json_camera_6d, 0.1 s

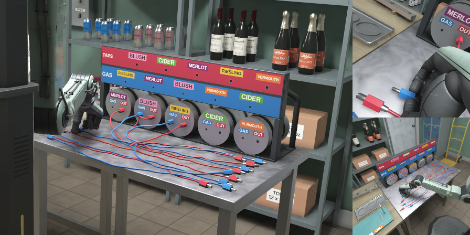R -355 55 1890, -33 87 35, 40 -21 89, 4, tips 22 39 129, 24 71 131, 8 52 89, -13 48 80. Base. Camera 558, 7 -96 -25
{"arm": {"position": [-0.355, 0.055, 1.890], "rotation": [-0.853, -0.438, 0.285, 0.404, -0.207, 0.891], "gripper": 0.004, "thumb": [0.022, 0.039, 0.129], "index": [0.024, 0.071, 0.131], "middle": [0.008, 0.052, 0.089], "ring": [-0.013, 0.048, 0.080]}, "base": [0.000, 0.000, 0.000]}

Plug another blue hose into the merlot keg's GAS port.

{"arm": {"position": [-0.355, 0.055, 1.890], "rotation": [-0.853, -0.438, 0.285, 0.404, -0.207, 0.891], "gripper": 0.004, "thumb": [0.022, 0.039, 0.128], "index": [0.024, 0.069, 0.130], "middle": [0.008, 0.052, 0.089], "ring": [-0.013, 0.048, 0.080]}, "base": [0.000, 0.000, 0.000]}
